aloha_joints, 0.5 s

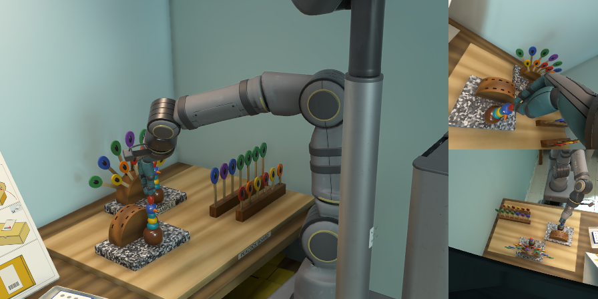R joints -19 -4 0 111 -35 53 66, 459 66 171, -1 0 -100, 87 -50 -1, 0, tips 13 33 104, 18 44 106, 3 42 105. Torso joints 473. Base. Camera -407 950 717, 56 -75 -35, -81 -59 -2
[-0.333, -0.077, 0.006, 1.946, -0.606, 0.920, 1.149, 0.00, 0.013, 0.033, 0.104, 0.018, 0.044, 0.106, 0.003, 0.042, 0.105, 0.473, 0.000, 0.000, 0.000]

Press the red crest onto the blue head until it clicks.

[-0.332, -0.073, 0.007, 1.956, -0.613, 0.908, 1.160, 0.00, 0.014, 0.043, 0.102, 0.017, 0.035, 0.103, 0.003, 0.039, 0.103, 0.473, 0.000, 0.000, 0.000]
